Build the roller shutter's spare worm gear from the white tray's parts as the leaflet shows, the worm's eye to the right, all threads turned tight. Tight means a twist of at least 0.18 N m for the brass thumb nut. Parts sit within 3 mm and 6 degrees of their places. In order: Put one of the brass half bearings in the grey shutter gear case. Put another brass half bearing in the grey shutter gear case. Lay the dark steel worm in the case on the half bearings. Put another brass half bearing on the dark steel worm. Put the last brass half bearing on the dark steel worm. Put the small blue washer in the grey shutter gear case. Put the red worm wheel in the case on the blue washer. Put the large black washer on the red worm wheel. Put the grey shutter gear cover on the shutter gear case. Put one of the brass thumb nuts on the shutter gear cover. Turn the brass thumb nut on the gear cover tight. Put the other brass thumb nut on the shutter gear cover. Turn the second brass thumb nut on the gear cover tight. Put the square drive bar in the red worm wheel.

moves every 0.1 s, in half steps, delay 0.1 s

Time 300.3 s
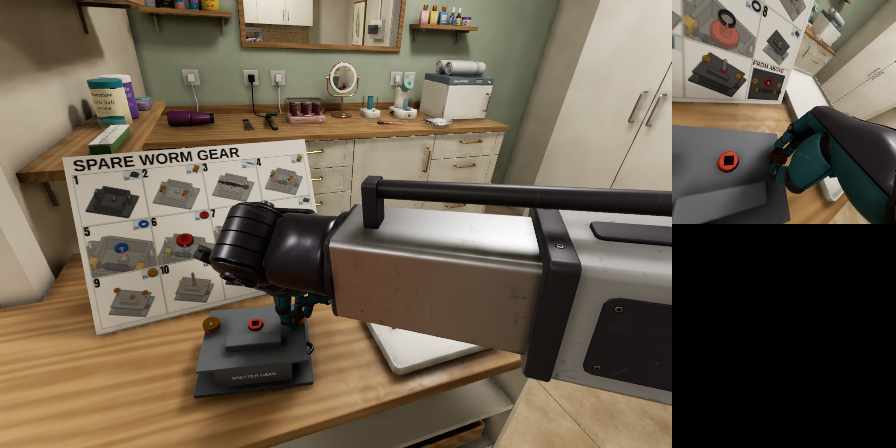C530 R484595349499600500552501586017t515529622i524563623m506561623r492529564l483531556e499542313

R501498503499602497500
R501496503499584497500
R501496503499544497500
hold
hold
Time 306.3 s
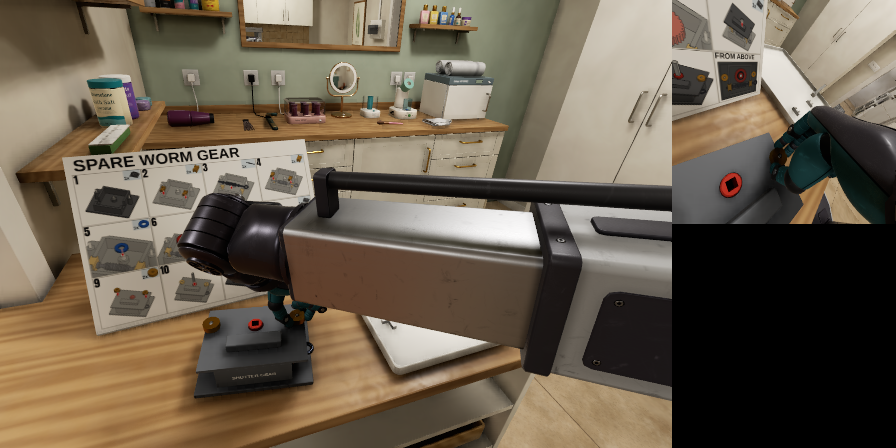C530 R484595349499600500580501560017t515529622i524563623m506560623r492528565l483531557e490542318

R501498503499544497500
Rt504513496m500495498r500501498
hold
hold
Rt503507498i499495499m500497499r500500499l501500500
R501498503500496500500t500501500i500499500m500499500r500499500l501500500
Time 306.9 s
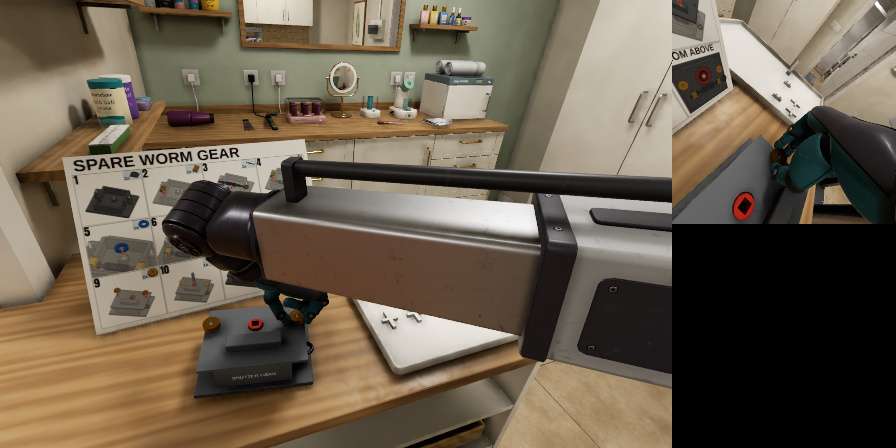C530 R484595348500600500594500535017t514529622i524562623m506561623r492529564l483531557e482543325

R501498503500476500500t500499500i500501500m500501500l500500501
R501498503500452500500l500500501
R501498503500424500500t500499500i500501500m500501500
R501498503500402500500t500499500i500501500m500501500
R501498503500392500500t500495500i500506500m500504499
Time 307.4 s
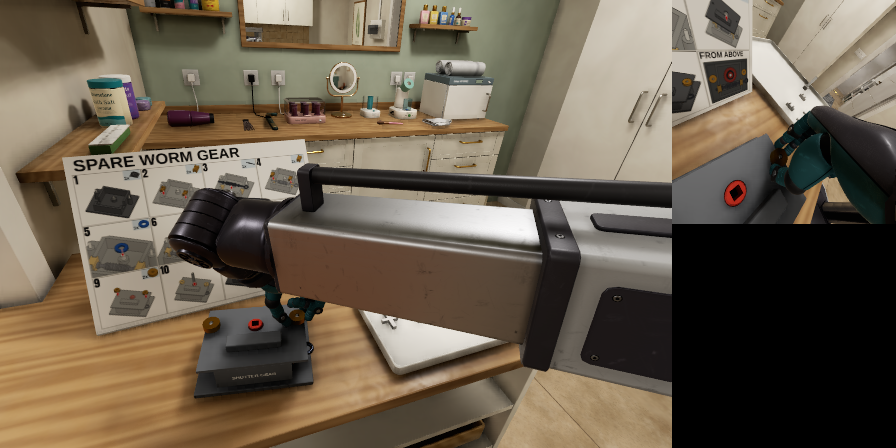C530 R483595349500600500576500565021t514528622i524564623m506563623r492528565l483531557e488542319

R502498501499390502500t500492500i500511500m500511499r499501505l500500506
R502498501501390503500t501492500i500509500r499501506l500500505
R502498501501390503500t501497500i500504500m501507500r499503510l499501510
R502498501501390503500t501501500
R504498502501392503500t500502500l500501504
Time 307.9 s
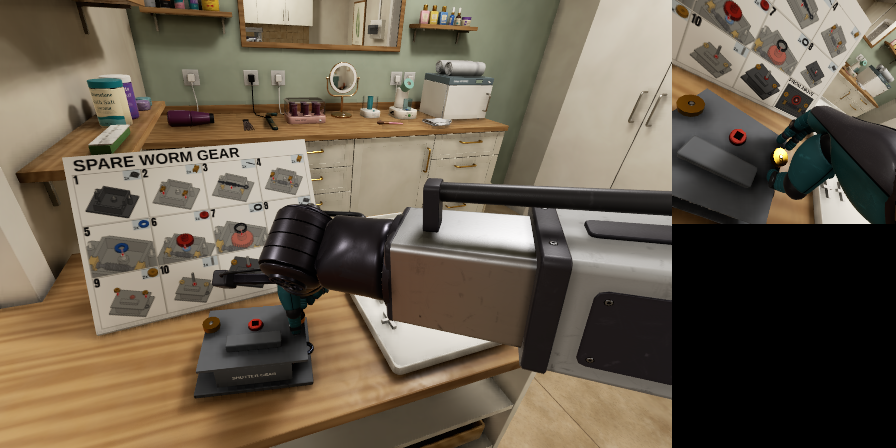C530 R483595349501600499484501599039t515520622i524574623m506574622r492529572l483531563e514541312

R504498502499396502500r500501503l500501502
R503498504498402504500l500501502
R503498504498404504500
R503500504498402504500l500500503
R501500503496398503500l500500502
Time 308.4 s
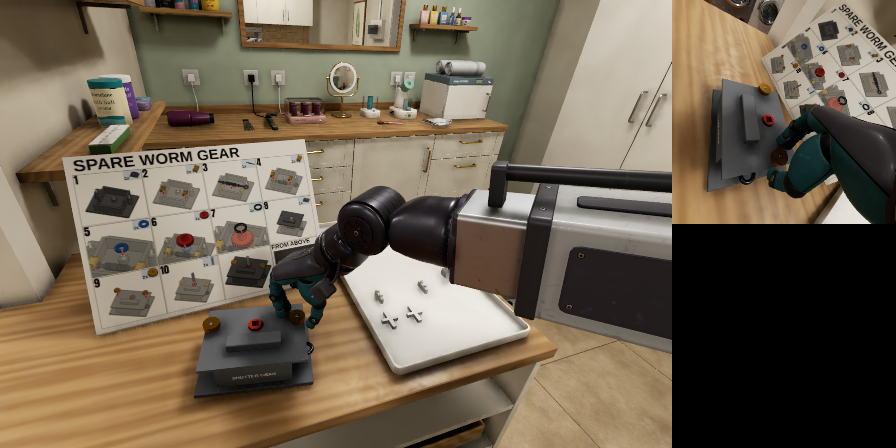C530 R483595349501600500410501544037t515521622i524573623m507574623r491531578l482532568e530541326

R501498503497394501500
R500498500497390501500
R500498500496388500500
R502498501496388500500t500502500i500498500m500498501
R501498503496390500500t500505499i499496499m500498500r500500499
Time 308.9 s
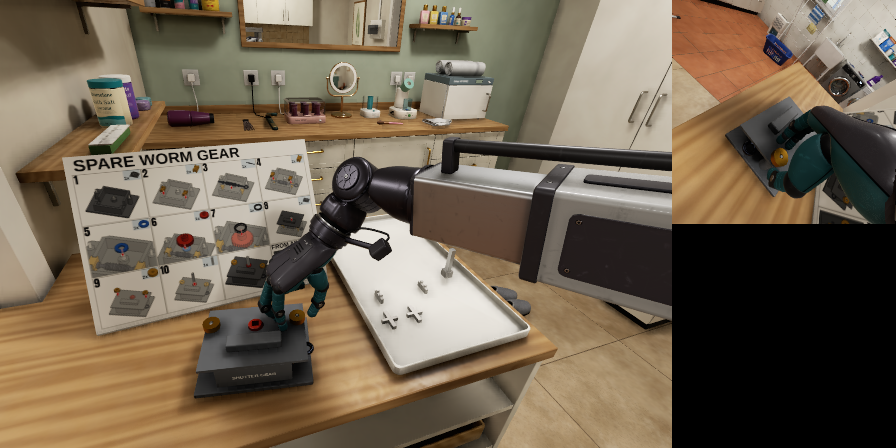C530 R483596348500600502410501457037t515521622i524573623m507574623r491531578l482532570e523542349

R503498504496390498500t500502500i500496500m500499500r499500500
R504498502496390498500t500504500i500494500m500497500r499500500
R502498501496414498500t500504500i500496500m500495500r500499500
R501496503496458498500i500494500r501500500
Rt500504500i500494499m500495500
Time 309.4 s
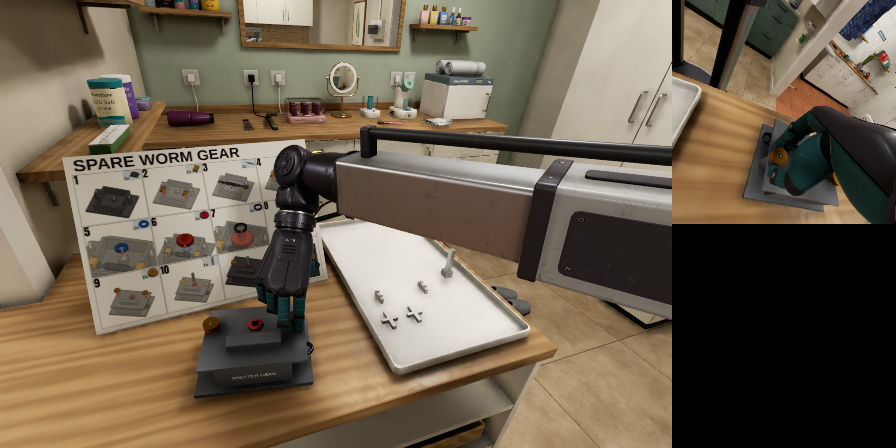C530 R483595348499600501494501400027t515526622i524567623m507570623r491531578l481532570e501543360

R502498501t500504500i500495499m500495500
Rt500499500i500499500m500495500
R502500501500502500500i500501500m500495500
R502500501500508500500m500495500
R501500503500516500500t501508498i499498499m500498499r499500499
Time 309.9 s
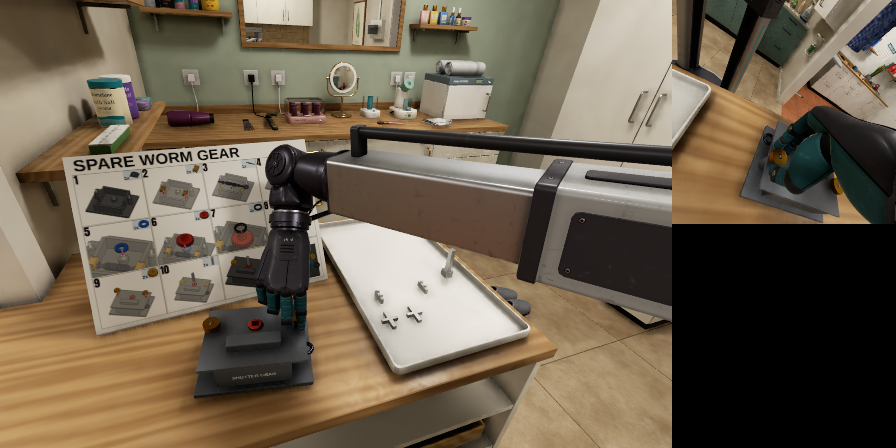C530 R483595348500600500498500400021t515527622i524564623m507563623r492532578l482532570e500543361

R503500504500540500500t502517495i499493499m499495497r500499496l501500497
R504500502500576500500t501514496i499494499m499495497l502499496
R502498501500600500500t502514496i499492498m499493497r500499496
R502498501499608502500t503516495i498491498m500493497r500499496l502500496
R504498502499608502500t504518494m500492497r500499496l501499496
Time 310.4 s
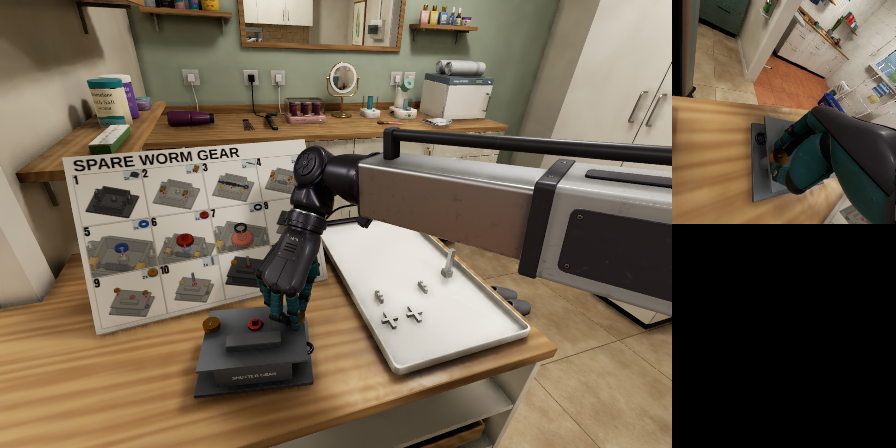C530 R483595349501600500449501414017t513530621i524563623m506561622r492531575l483531567e513542358

R504498502502606501500t505521492i498490497r500499496
R504498502502608501500t506522492i498489497m500492496r500499496l501499496
R504498502501608503500r500499496l501500496
R502498501502604501500m500491496r500499496
R503496499504602502500r500499496l500500498
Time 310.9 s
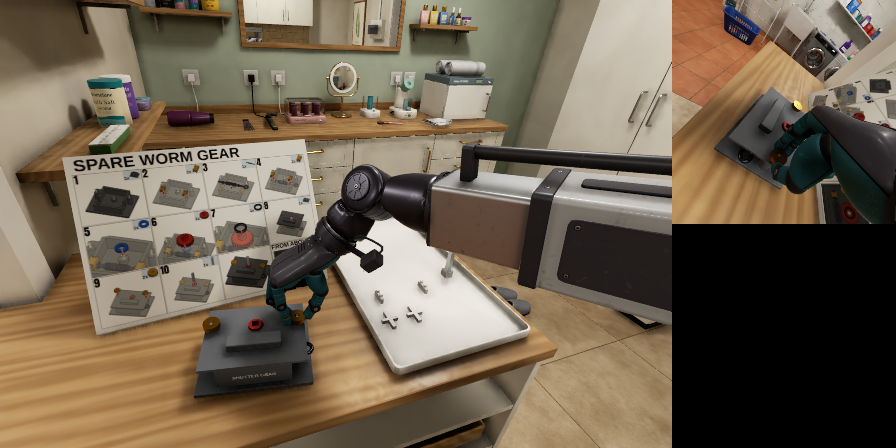C530 R483596349501600499400501497016t513530621i523563623m506561622r492529570l484530561e530542338

R503496499504598502500r500500496l500500498
R501496498502598501500
R500496500502598501500
R500498500503602499500t506520492i498487496r500500497l500501500
R500498500503606499500
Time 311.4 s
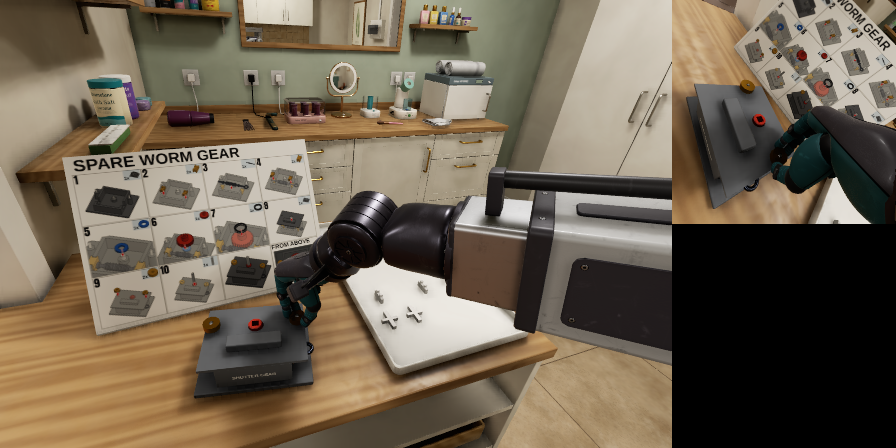C530 R484596349500600499438501578016t513531621i523563623m507561622r492529566l483530557e526541318

R499496502503608499500
R499496502503598499500
R499496502501558498500
R499496502501520498500
hold
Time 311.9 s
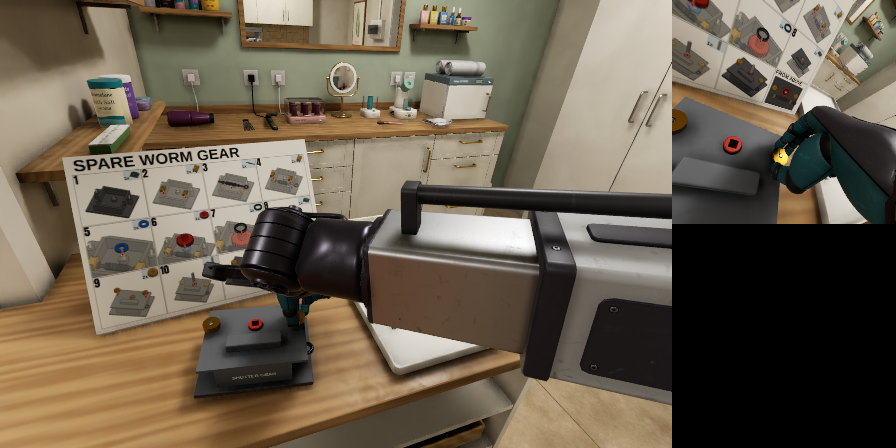C530 R484596349499600500517500599016t513531621i523563623m507561622r492529564l483531557e506542312

hold
R501496503500546500500
R501496503499592502500
R499498502500608500500
R501496503499602497500
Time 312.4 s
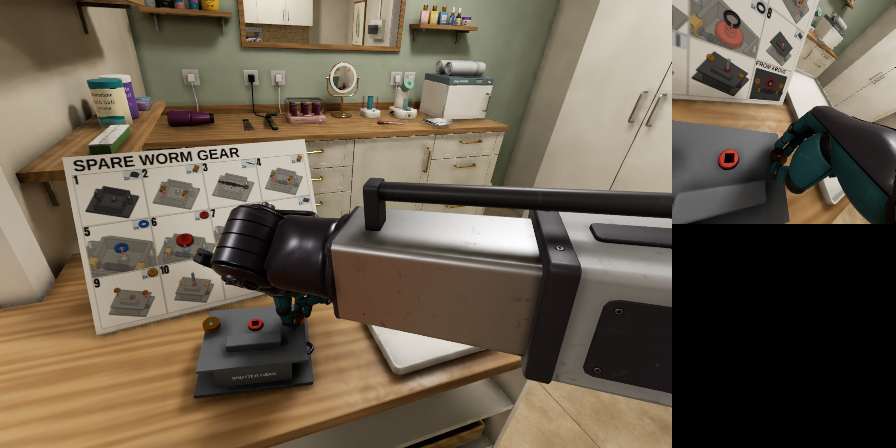C530 R484596349499600500549501587016t514530622i523563623m507561622r492529564l483531557e497542314

R501496503499566497500t507521492m499492497
hold
hold
hold
Rt505511497i499494499m500496499
R501496503500496500500t500501500i500501500m501500500r500500499
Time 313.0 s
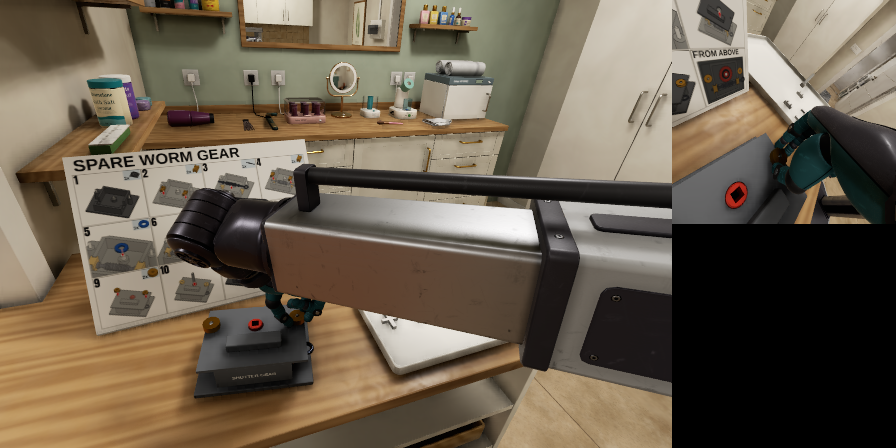C530 R484596349500600500584500554016t512531621i523562622m506561622r492529564l483531557e486543321

R501496503500478500500t500499500m500501500r500500499
R503498504499454502500r499500500
R503498504499424502500t501499500i500501500m500501500r499500500
R502498501500402500500m500501500r500500499
R502498501502392501500t500496499i500505500m500505499r500500501
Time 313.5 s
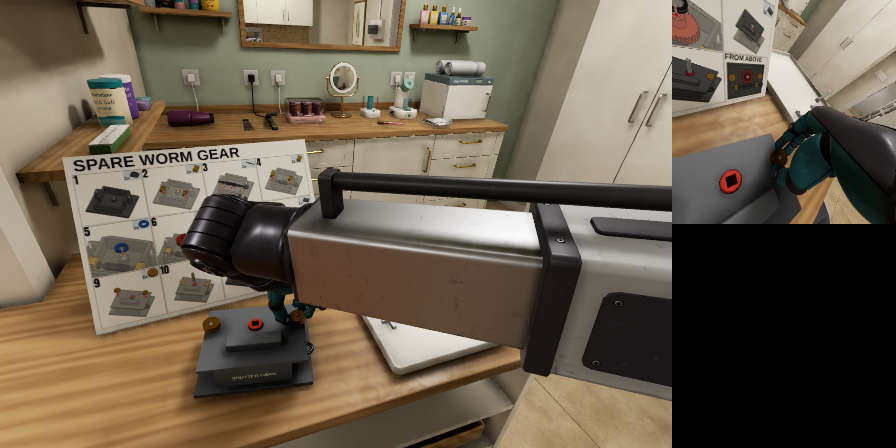C530 R484595349500600499561501579021t513528622i523564623m506563623r492529565l483531557e493542316

R502498501501390503500t500500499i500502500m500503499r500500503l500500502
R502498501499388502500t501497499i500505500m500505500l500501504
R502500501499390502500t502502500i500499500m500499500r499503512l499501513
R502500501501394503500t502504501i500496501m500497501
R502498501500400504500i500496500l500501509
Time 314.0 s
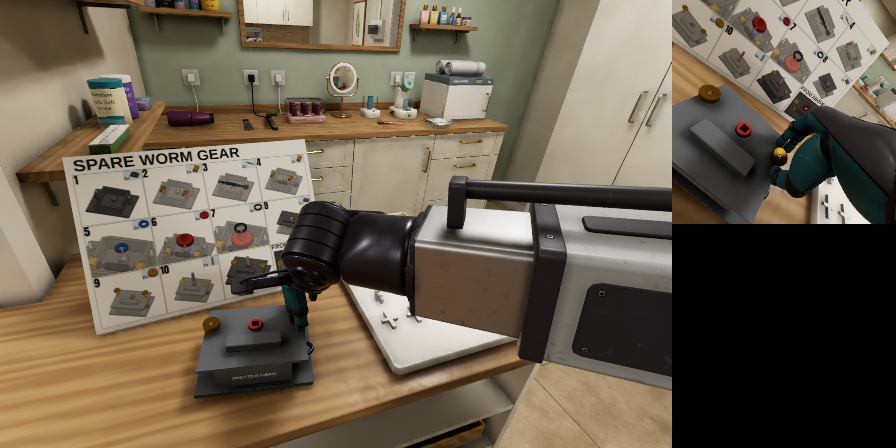C530 R483595349501600499474501597028t513525621i524568623m506568622r492529568l483532559e519541314

R503496504500434504500t501504501i500495500m500496501
R503496504500474504500t500505500i500494499m500494500
Rt500500499i500493499m500494500
Rt500505499i500497500m500497499
R502500501500502500500t501514496i499494499m500494497r500499497l501500499
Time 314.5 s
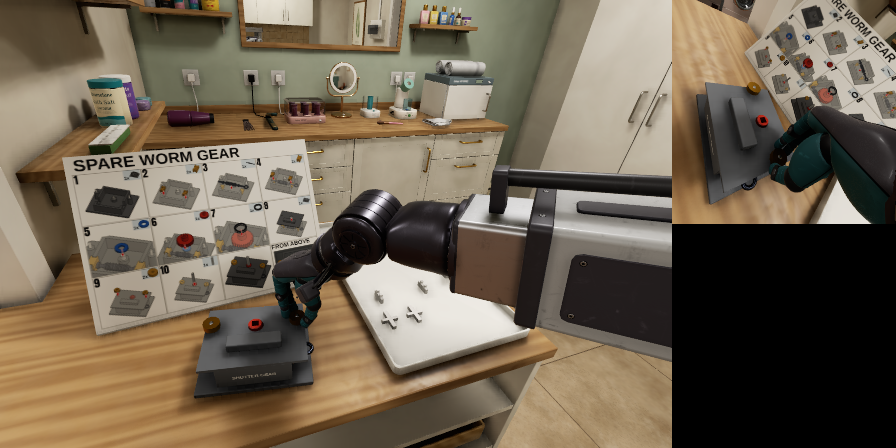C530 R483595349500600500424500565019t515529623i524563623m506563624r491532578l482532570e528541321

R504500502500504500500t502522492i498491498m499490495r500499496l501499496
R504500502500510500500t503525490i498489497m499488494
R502500501500520500500t503525490i498488497m499487494r500499496l502499496
R501500503498550499500t503519493i498490497m500490496r500499496l502500496
R503500504498582499500t503517495i498491498m500491497r500499496l501500496
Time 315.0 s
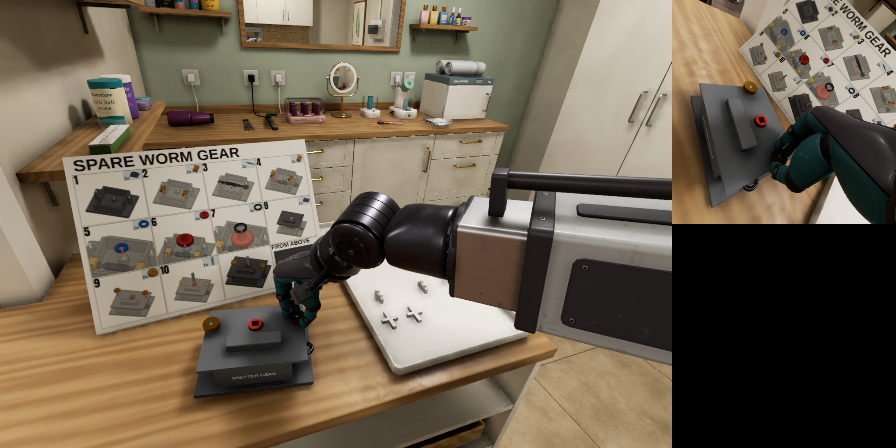C530 R483595349500600500428500569016t515531622i524562623m505562623r491531575l483531566e527541319

R504500502500602500500t505519493i497490497m500490496r500499496l501499496
R504498502502608501500t506521492i497489497m500489495r500499496l500499496
R501498503503578499500t509523491i497487496m500487494r500499496
R502498501501534498500r500499496l500500498
R502498501t513524491r500500496l500501498
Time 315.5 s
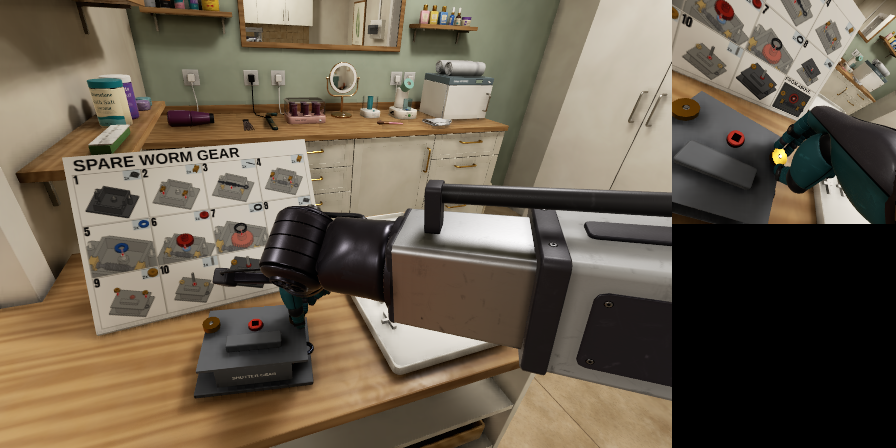C530 R484595349499600500503500600015t508531622i524561622m506562623r492529569l483530559e510542311

Rt514524491r500500496
hold
R499498502500522500500t514524490r500500496
R499498502498552499500
R499500502498570499500t515524490i497486496m499489495
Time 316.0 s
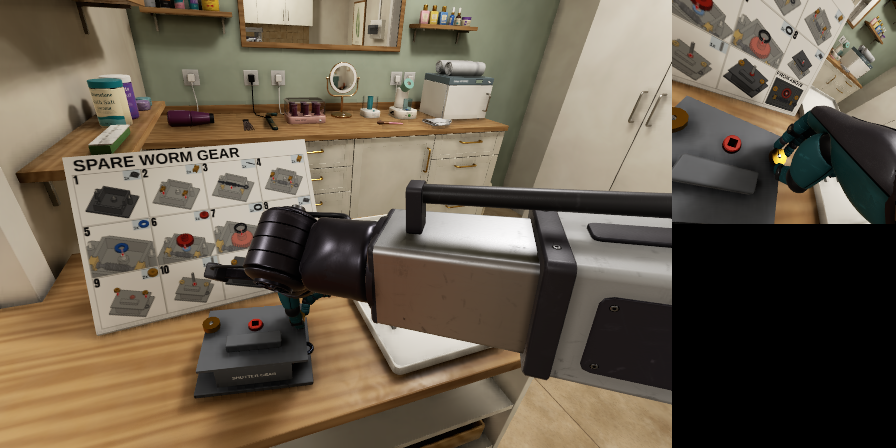C530 R484595349500600500518500598015t509531622i524562623m506560623r492529565l483531557e508542311

R499500502500576500500
R499498502500554500500t517524490
R499498502498524499500
hold
R501498503500502500500i496484495m500490496
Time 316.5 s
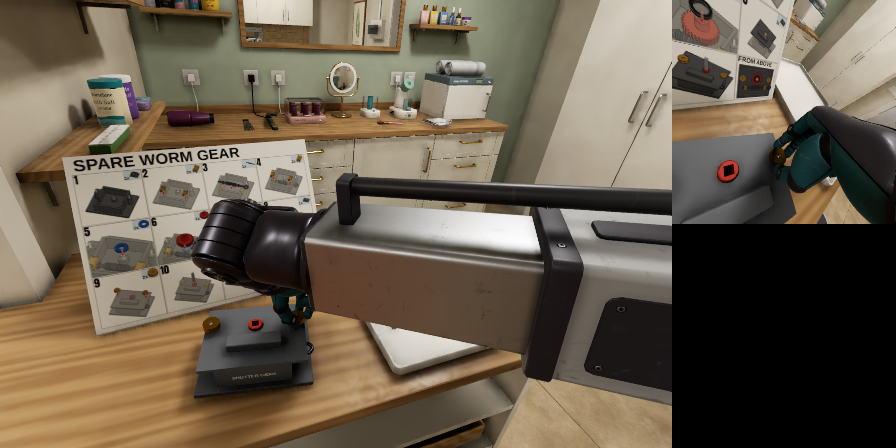C530 R484595349500600500558500582014t508532622i525563623m505559622r492529564l483531556e494542315

hold
Rt513522491i497485496m500494498
Rt507510497i499493498m500498499r500500499
R495500504t500499500i501500500m500501500r500500501l499500500
R495500504499496502500i500501500r499500500l500500499
R498498504499492502500t501501500r500500499l501500500
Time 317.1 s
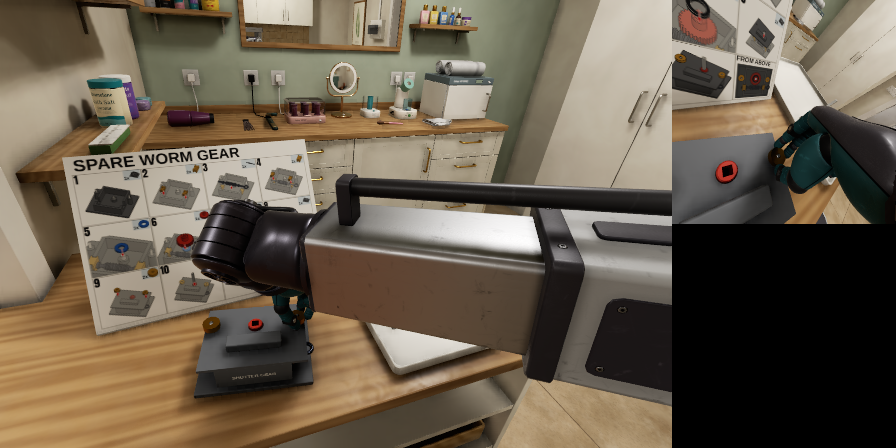C530 R484595349500600500558500581016t507530621i525563623m505559622r492529565l482531556e494542315

R499498502500482500500t502501500r500500499l501500500
R499500502500466500500t508504500m501501500r500501507l500500507
R499500502499466502500t508513497i499495499m501497499r500502511l499501514
R501498503499480502500t508521494i498491498m500492497r500501506l500500509
R498498504500490500500t506526490i498488497m500488495r500500497l501500501
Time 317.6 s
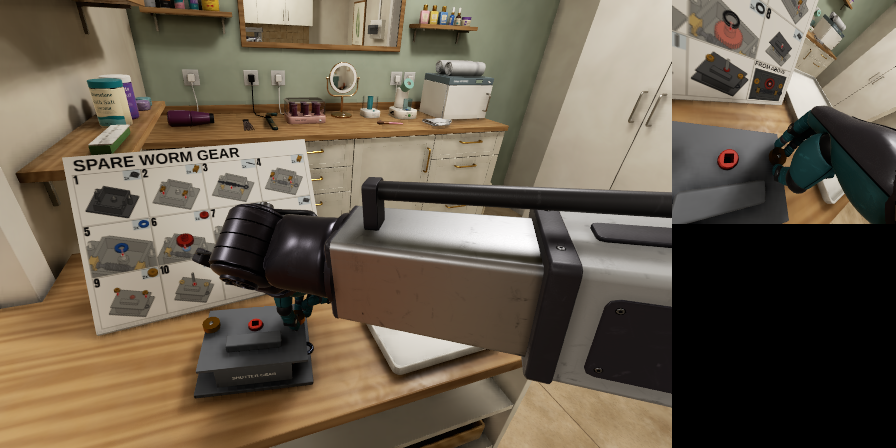C530 R484595349500600500539500592017t510530622i524564623m506561623r492530573l482531565e499542313

Ri498488497r500499496
Rt506524491r500499496l502500496
R498498504t506523491r500499496l501500496
R498498504499502502500r500499496
R498498504499504502500
R498498504499510502500r500500496l500500498
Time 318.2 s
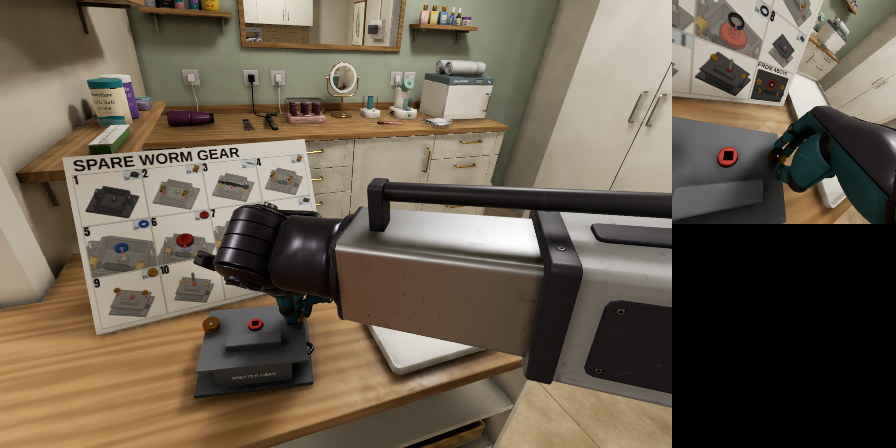C530 R484595349500600500538500593014t508533621i524563623m507559622r492529568l483531560e500542313

R498498504500518500500
R498498504500536500500
R499498502500558500500
R499498502499570502500t510521492r500501498l501500500
R498498504499574502500
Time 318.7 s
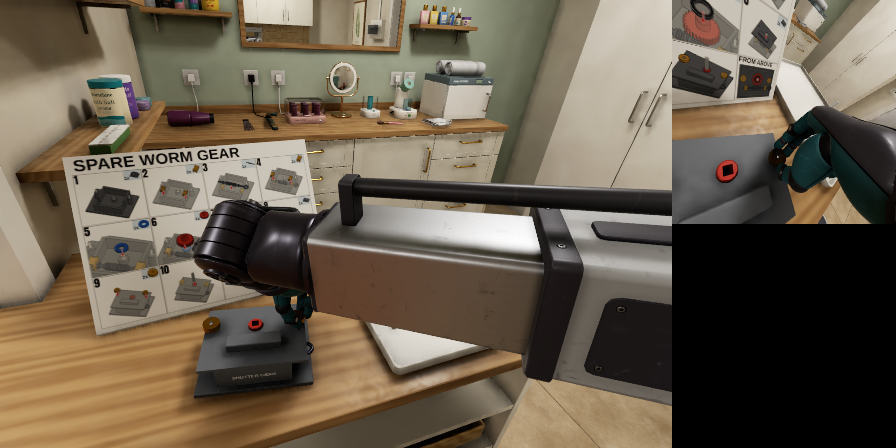C530 R484595349500600500562500579012t505534621i524562623m507559622r492528565l483531557e493542315

R498498504498554499500t513520492
hold
hold
hold
R496498503499496502500t514517494m498490496
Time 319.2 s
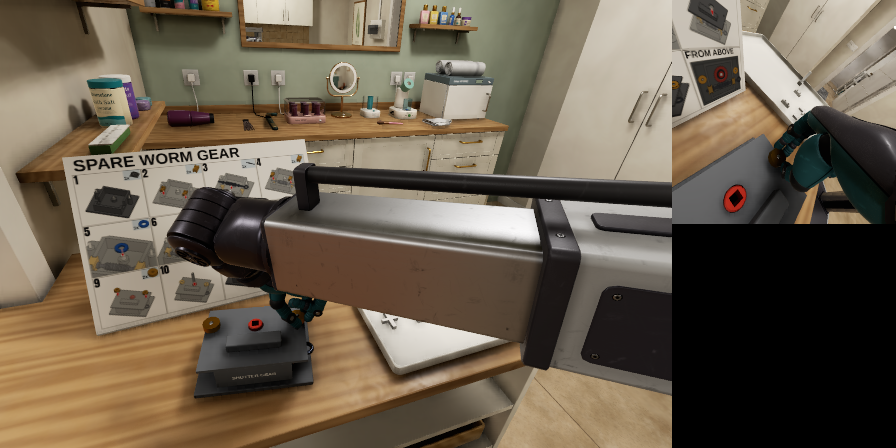C530 R484595348500600500586500551007t502538619i524561622m507560622r493529564l483531557e485543321

R498498504499490502500t512511496i498494498m499493496r499500501l500500502
R498502504t507494503i499502500m499502499r499499505l500501505
Rt505481505i500509501m500512501r499501510l500500509
Rt504478505i500511500m500513501r499501507l500500508
Rt506474506i500510500m500512501r500501505l500500505
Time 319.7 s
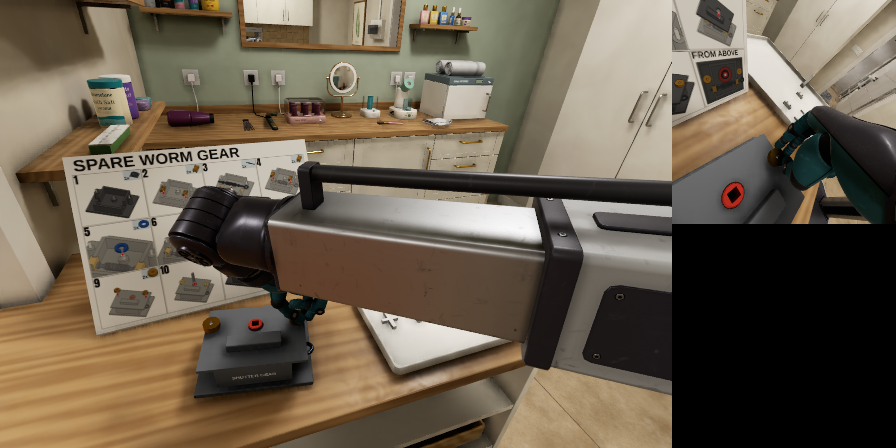C530 R484595348500600500584500555005t504544616i523564623m506563622r492529569l483531561e486542321

Rt509475506i500504500m500505500r500501503l500500502
Rt513484503m500501500r500501503l500501502
Rt507499501l500501502
Rt502505500r500501502l500501505
Rl500501504
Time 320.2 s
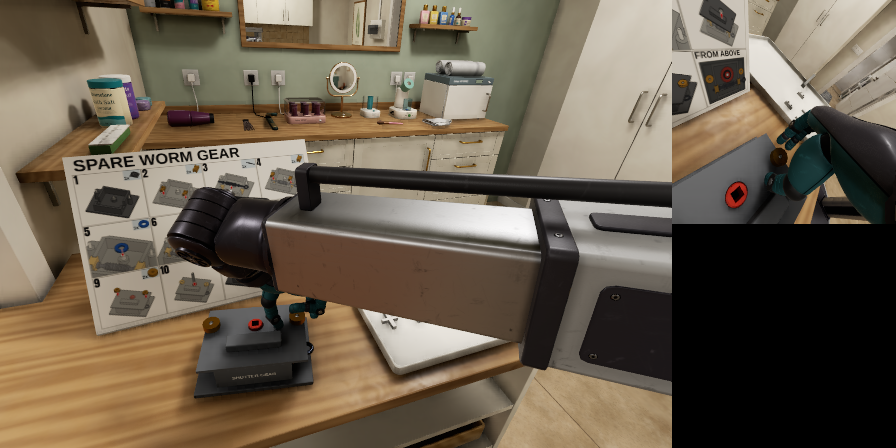C530 R484595349500600500584500555043t517515623i524573623m506573623r492531576l482531567e486542321

Rt498504499
R501494503
R502486501
R502480501
R502474501
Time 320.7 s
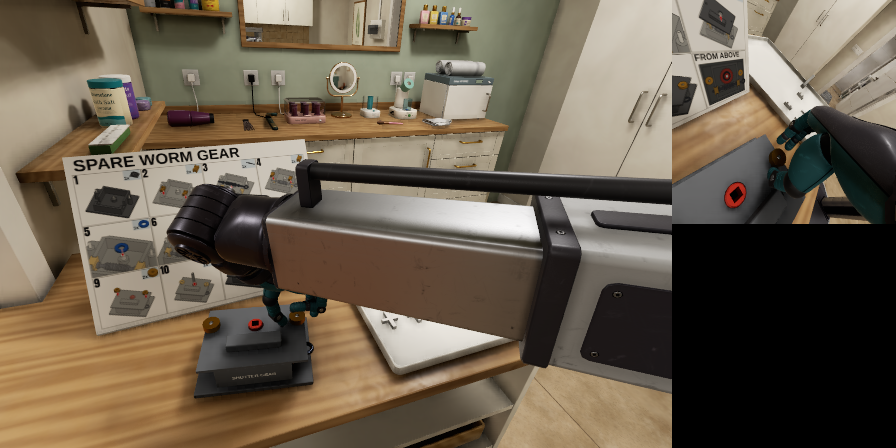C530 R484594349500600500584500555036t515522622i524573623m506573623r492531578l482532570e486541321

R503474504
R503478504
R502484501
R502492501
hold
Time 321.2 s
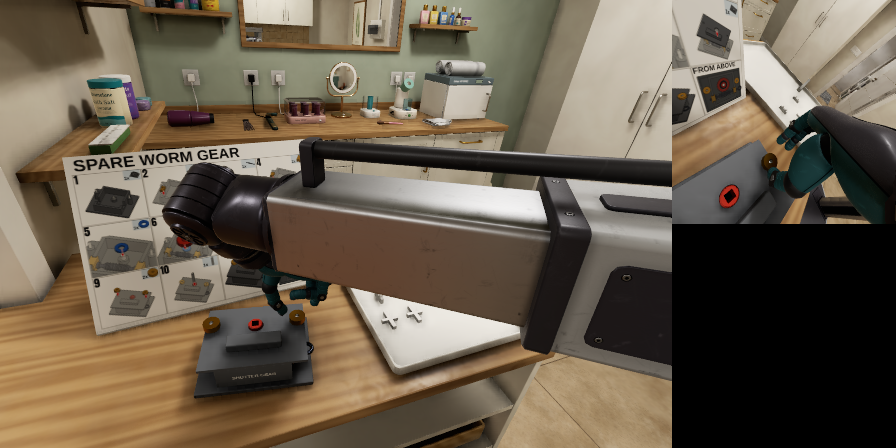C530 R484588349500600500584500555036t515522622i524573623m506573623r492531578l482532570e486536321

hold
Rt500499501i500502500
Rt500492502i499509500m499492497
Rt500481502i496520499m499479488
Rt500475500i494526496m499470475
Rt500476498i493522495m501472469
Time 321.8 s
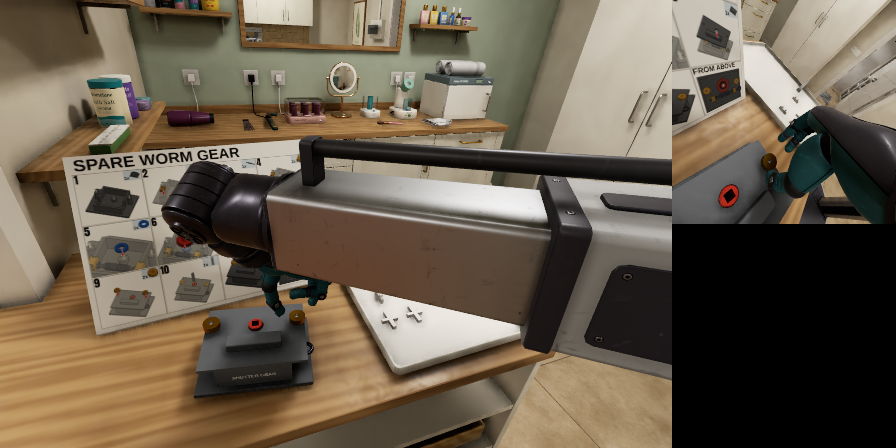C530 R484588349500600500584500555043t515515624i522582623m505565620r492531578l482532570e486536321

Rt500484498m501484480
Rm501494488
Rm501498494
hold
R508498506500496500500t500504500i500497501
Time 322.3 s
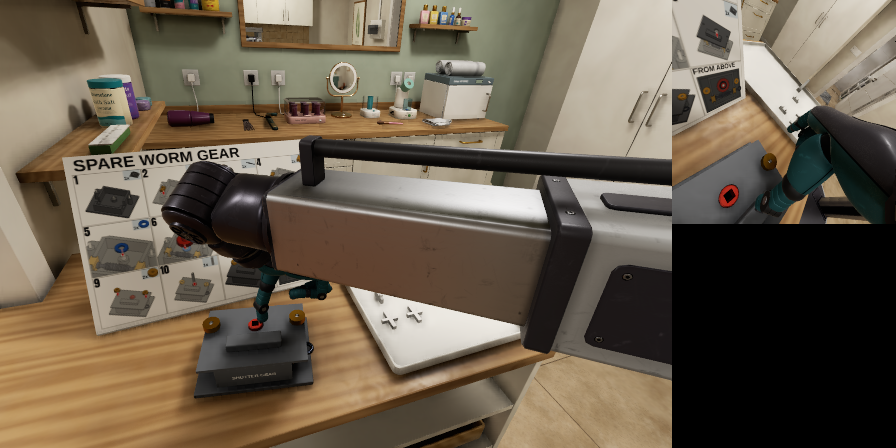C530 R484588349500600500584500555065t515490622i516604618m506538589r492531578l482532570e486536321

R519498512500490500500t500507500i500494502m500499499
R529496518500482500500t500510500i499491503
R539494525500474500500t500511500i499490503
R544494528500468500500t500510496i499490499
R544496528500464500500t500511489i500489492
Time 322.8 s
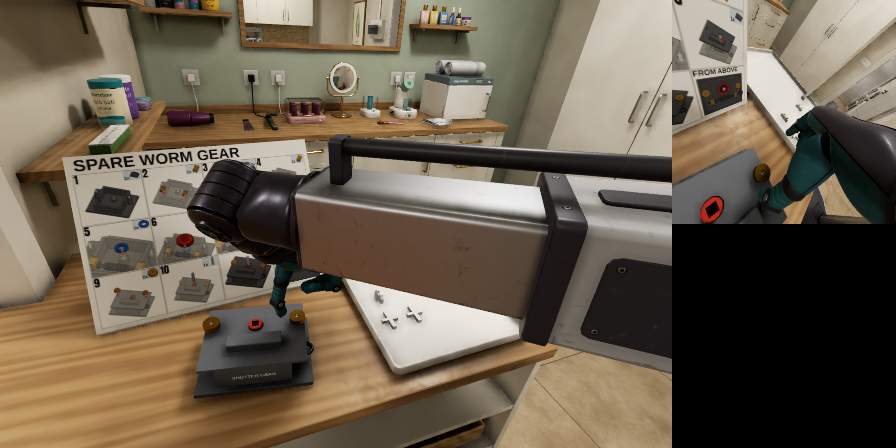C530 R488588351500600500578500563053t515498622i515597621m506536587r492531578l482532570e494535321

R542496527500462500500t500510487i501489486
R541496526502462501500t501509488i502490485
R540496523502464501500t501509492i502490490
R536496521500464500500t502509495i502490496
R535498523500462500500t501510497i501490499
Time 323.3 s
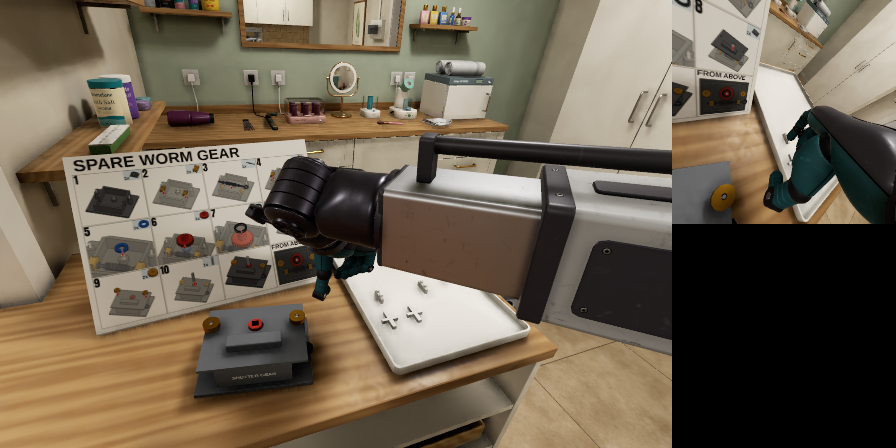C530 R500587359500600500549500587026t516516607i516578606m506536587r492531578l482532570e512535321

R533498522502462501500t501510498i500495500
R534498520502464501500t500504499i500495500
R533498520500464500500
R533498520500462500500t501500500
R533498520501462503500t500502500
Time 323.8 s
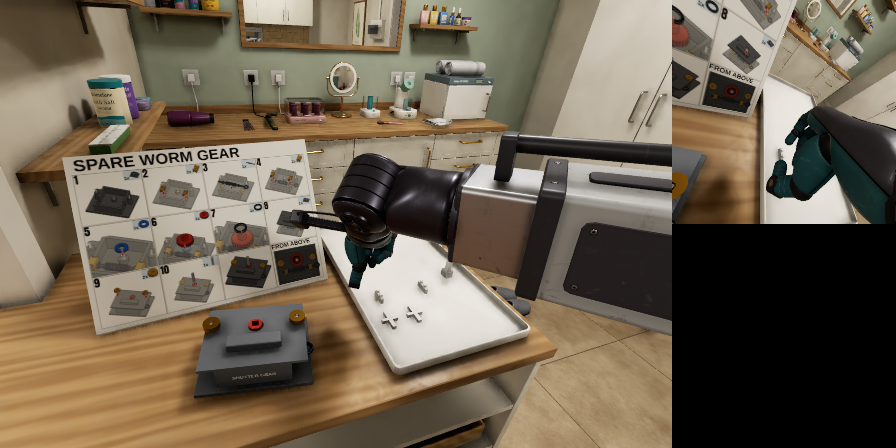C530 R509586364500600500516500599010t517526604i517568605m506536587r492531578l482532570e529534323

R525500525501462503500t500503500
R514500533500464500500t500501499i501497498
R509498539500464500500t501500500i500499500
R511498540500464500500t500501500
R516500538500464500500t500501500
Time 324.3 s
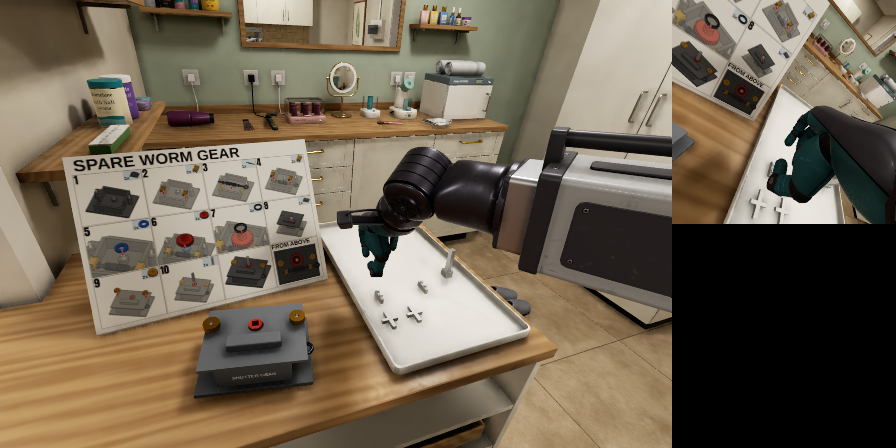C530 R514586372500600500480500598007t518528604i518565604m506536587r492531578l482532570e542534330

R520500535501462503500i500501500
R524500531501462503500
R528498528500462500500
R532500526500462500500
R535500523500464500500
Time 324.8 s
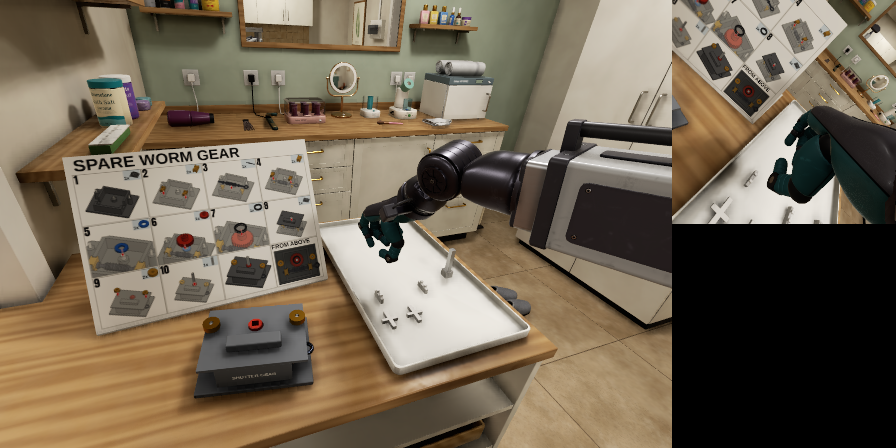C530 R519586381500600500447500585007t518529604i518566605m506536587r492531578l482532570e553534340

R538500518500464500500
R540500514499462502500
R543502509500462500500
R545502506500462500500
R545502501500462500500
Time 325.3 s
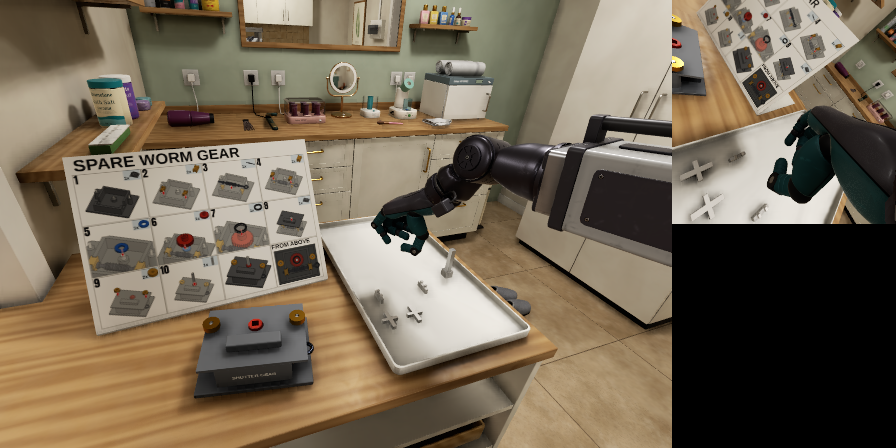C530 R527586384500600500423500564007t518529604i518567605m506536587r492531578l482532570e566534349

R547502498498462499500
R546502499498462499500
R541502508500462500500
R537502515498462499500
R536504521498464499500
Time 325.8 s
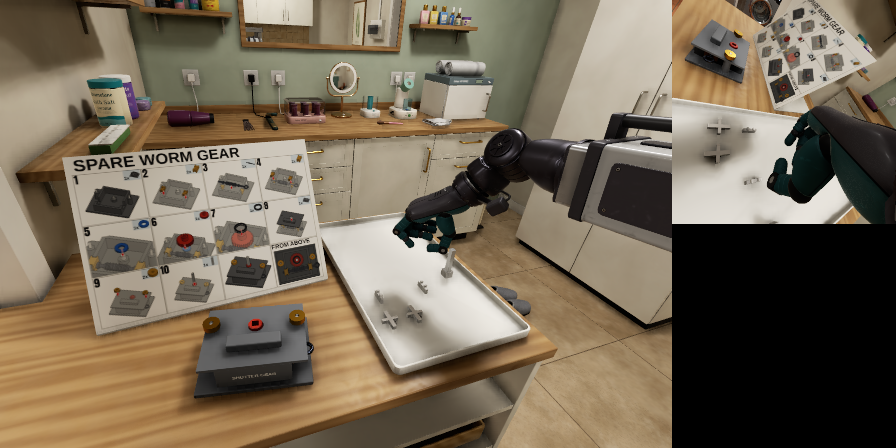C530 R539587384500600500405500532007t518529604i518567605m506536587r492531578l482532570e578535357

R537504524498464499500
R539504525498462499500
R541504526500462500500
R542504527500462500500
R544504528498464499500
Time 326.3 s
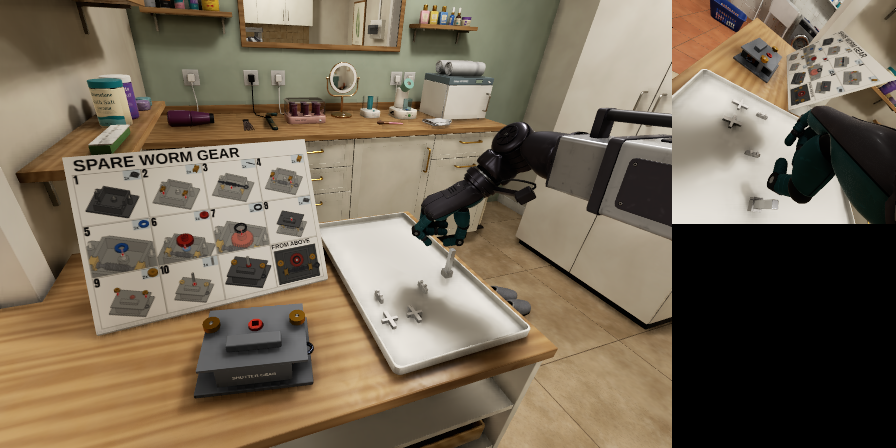C530 R550588391499600501400499494007t518529604i518567605m506536587r492531578l482532570e585536372

R544504528498468499500
R537504524498476499500
R529504518498484499500
R517502511500490500500
R509500505
